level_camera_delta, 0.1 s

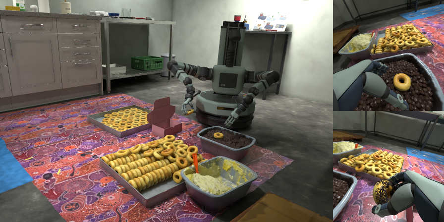R 199 609 1833, 34 80 -49, -81 -2 -59, 62, tips 13 2 104, 18 76 105, 3 76 105, -10 71 102. L 454 618 1701, -43 83 36, 44 -15 89, 81, tips 12 10 103, 17 -89 104, 3 -90 106, -11 -90 102. Base. Camera 834, 1 31 95, 100 -4 0

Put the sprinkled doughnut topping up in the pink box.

R467511512514513505498t500502500i500498500m500500500r500499500 L491512499489509492499t500500501i500500500m500500500r500500500 B500500500
